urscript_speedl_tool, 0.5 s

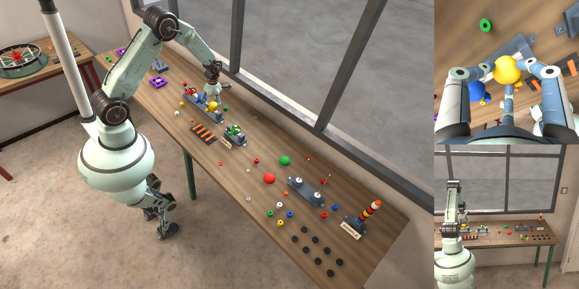R -17 930 1081, 1 100 1, -44 1 -90, 45, tips 0 -31 146, 28 10 145, -24 20 145. Base. Camera 1021, 0 76 64, 100 0 0

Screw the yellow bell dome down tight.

speedl(in_tool([0.000, 0.001, -0.001, 0.00, -0.01, 0.01]), a=5)
rq_move(153)
set_thumb([0.000, -0.037, 0.007])
set_index([0.048, 0.007, 0.010])
set_middle([-0.031, 0.038, 0.011])
set_base([0.000, 0.000, 0.000])
